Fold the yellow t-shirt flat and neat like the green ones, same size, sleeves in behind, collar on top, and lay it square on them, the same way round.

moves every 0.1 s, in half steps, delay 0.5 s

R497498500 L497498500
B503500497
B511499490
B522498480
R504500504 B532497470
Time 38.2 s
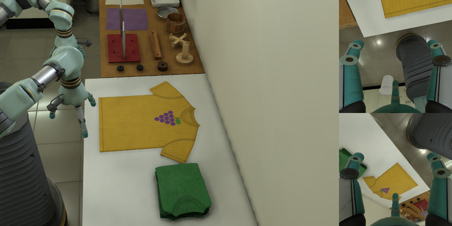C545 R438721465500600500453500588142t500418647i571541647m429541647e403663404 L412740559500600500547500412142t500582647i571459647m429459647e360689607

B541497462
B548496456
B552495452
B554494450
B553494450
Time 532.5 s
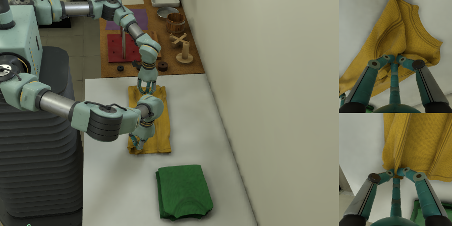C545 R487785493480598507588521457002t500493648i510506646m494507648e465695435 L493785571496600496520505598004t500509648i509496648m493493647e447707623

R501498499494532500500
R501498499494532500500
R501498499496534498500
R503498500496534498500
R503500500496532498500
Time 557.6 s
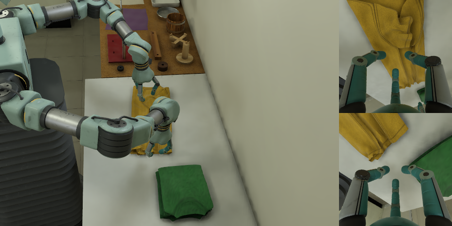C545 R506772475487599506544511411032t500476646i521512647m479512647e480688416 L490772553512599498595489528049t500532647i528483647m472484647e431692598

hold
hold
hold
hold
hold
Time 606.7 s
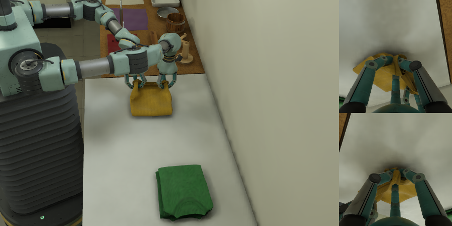C545 R514783583496600496534498406006t500495647i508509648m486507644e481705526 L479783581512599500493501600007t500504647i509490647m484492643e424714632

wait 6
R498488491501500499500 L497490494
R498482486 L498484489
R498474480 L499476482
R499472479501500499500 L498472477503500500500
R501468475503500497500 L498468474
R501464472 L498466474
R500464470503500497500 L498466472501500499500
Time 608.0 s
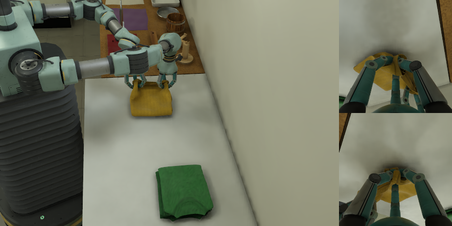C545 R514782583496600497534498406006t500495647i508509648m486507644e482704524 L479782580512599500493501600007t500504647i509490647m484492643e424713631

R500462470503500497500 L498464472
R500462467503500497500 L497462470
R500460465503502497500 L498462469500500497500t500482489
R500460465503502497500 L499462466
R500460465503500497500 L499462466
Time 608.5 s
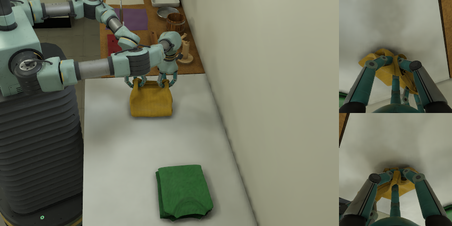C545 R514776578497600499534500406006t500495647i508509648m486507644e483699516 L480776575512599501493500600007t500504647i509490647m484492643e426709627

R500460465503500497500 L499462466
R500462465 L498464469499500499500
R500464467503500497500 L498466469
R498466469 L498468472499500499500
R500468470 L498470472
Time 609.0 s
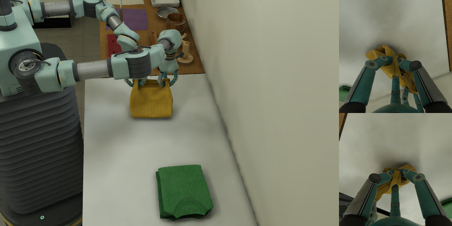C545 R515768570499600501533502406006t500495647i508509648m486507644e484694506 L480768568513599502493499600007t500504647i509490647m484492643e428703621

R500470473501500499500i478483484 L497472473499500499500
R500476476 L497476479
R499478482501500499500 L497480481499500499500
R499484487 L498486489
hold
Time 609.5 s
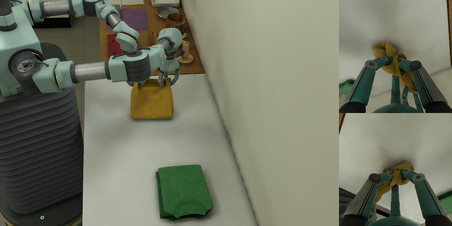C545 R515761563501600504534503406006t500495647i508509648m486507644e484689497 L481761561514599501493500600007t500504647i509490647m484492643e430699615

hold
L496496501
hold
hold
hold
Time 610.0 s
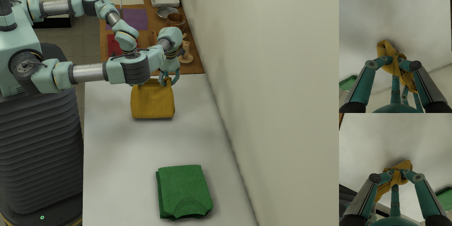C545 R515756558501600505534504406006t500495647i508509648m486507644e483687493 L481757556515599500493501600007t500504647i509490647m484492643e430697612

hold
R499492499500500497500 L496492498
R497486497502500496500 L496486498501500499500
R497480494 L496480496
R498476491503500497500 L496476493502500496500
R499474490503500497500 L496476490502500496500
R498474491504500496500 L498476491
R499476493 L496478493503500497500
